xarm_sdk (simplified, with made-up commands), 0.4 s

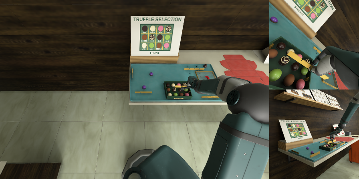R 577 386 88, 15 2 -99, 75 65 13, 0, tips 15 40 124, 17 52 125, 6 45 63. Base. Head 55 58. Camera -23 230 797, 31 43 -85, 82 -57 0
arm.set_servo_cartesian([577.1, 386.4, 88.3, 172.6, 4.9, 130.6])
arm.set_gripper_position(0)
arm.move_thumb(15.5, 40.0, 123.7)
arm.move_index(17.2, 51.7, 125.2)
arm.move_middle(6.4, 44.8, 62.7)
base.move(0.0, 0.0, 0.0)
head.move(55.0, 58.1)

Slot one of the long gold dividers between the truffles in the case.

arm.set_servo_cartesian([578.7, 386.1, 87.1, 172.8, 4.9, 130.5])
arm.move_thumb(17.1, 50.1, 120.0)
arm.move_index(18.3, 41.0, 121.0)
arm.move_middle(6.3, 44.8, 63.4)
base.move(-1.8, 0.0, -0.1)
head.move(54.8, 58.1)
